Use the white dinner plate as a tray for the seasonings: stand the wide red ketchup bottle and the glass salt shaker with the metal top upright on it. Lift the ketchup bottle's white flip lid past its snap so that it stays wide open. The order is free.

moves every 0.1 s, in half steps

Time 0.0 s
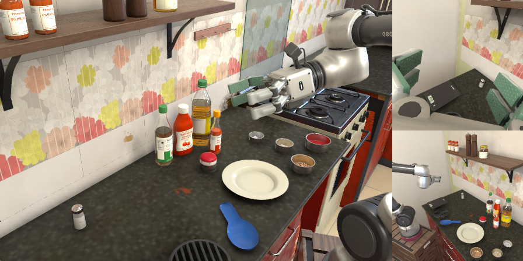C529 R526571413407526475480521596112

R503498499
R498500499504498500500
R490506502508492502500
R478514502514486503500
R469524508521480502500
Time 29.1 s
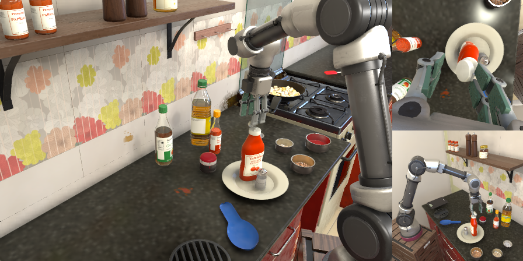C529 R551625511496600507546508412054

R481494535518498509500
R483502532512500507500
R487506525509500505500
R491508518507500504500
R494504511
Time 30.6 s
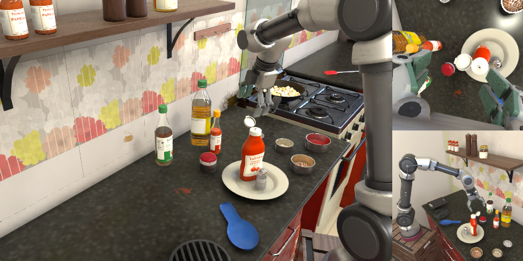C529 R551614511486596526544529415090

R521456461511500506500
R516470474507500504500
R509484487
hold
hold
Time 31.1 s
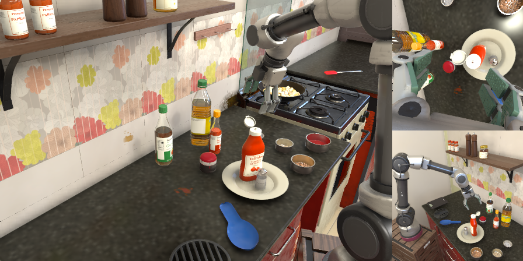C529 R553609506484594530544534417090

hold
hold
hold
hold
hold
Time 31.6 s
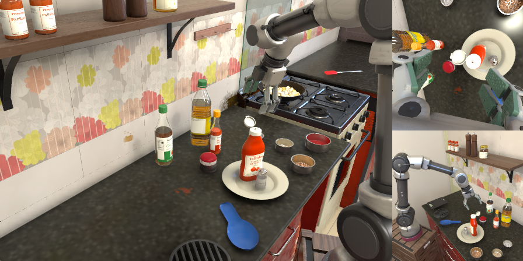C529 R553609506484594530544534417090

hold
hold
hold
hold
hold
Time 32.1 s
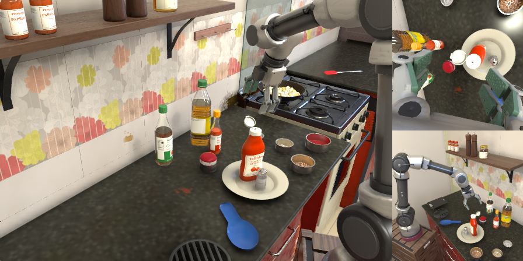C529 R553609506484594530544534417090

done
